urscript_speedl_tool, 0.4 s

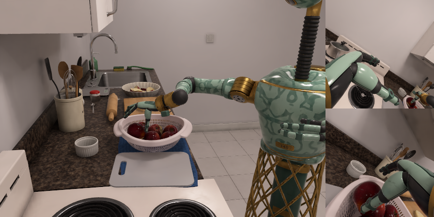R -101 402 935, -45 89 6, -81 -43 39, 81, tips 13 -10 103, 18 86 105, 3 88 105. L 296 242 552, -64 9 76, 76 12 63, 81, tips 13 10 103, 18 -89 104, 3 -89 105. Camera 534, 0 35 94, 100 0 0

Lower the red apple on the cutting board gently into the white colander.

speedl(in_tool([0.021, 0.071, -0.142, 0.00, 0.00, 0.00]), a=5) # right
rq_move(1) # right
set_thumb([0.000, 0.003, 0.002]) # right
set_index([0.000, 0.000, 0.000]) # right
set_middle([0.000, 0.000, 0.000]) # right
speedl(in_tool([0.000, -0.001, 0.000, 0.00, 0.00, 0.00]), a=5) # left
rq_move(0) # left
set_thumb([0.000, 0.000, 0.000]) # left
set_index([0.000, 0.000, 0.000]) # left
set_middle([0.000, 0.000, 0.000]) # left
